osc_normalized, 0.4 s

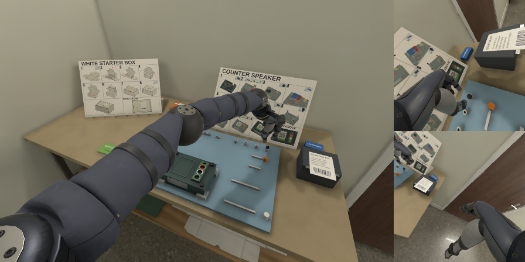R 500 -305 312, 0 0 -100, 100 0 0, 96, tips 15 -12 123, 21 106 124, 4 106 125, -13 107 122, -28 104 102. L 777 118 78, 0 1 -100, -86 52 0, 13, tips 15 -28 124, 15 -67 125, 6 -44 74, -10 -40 66, -21 -40 59. Base. Head 33 37. Camera 123 47 559, 67 43 -60, 54 -84 0

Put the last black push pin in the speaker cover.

[0.000, 0.000, 0.000, 0.000, 0.000, 0.000, -1.00, 0.000, 0.000, 0.000, 0.000, 0.000, 0.000, 0.000, 0.000, 0.000, 0.000, 0.000, 0.000, 0.000, 0.000, 0.000, -0.015, -0.033, -0.082, 0.000, 0.000, 0.000, 0.74, 0.000, 0.000, 0.000, 0.000, 0.000, 0.000, 0.000, 0.000, 0.000, 0.000, 0.000, 0.000, 0.000, 0.000, 0.000, 0.000, 0.000, 0.000, 0.000, 0.000]
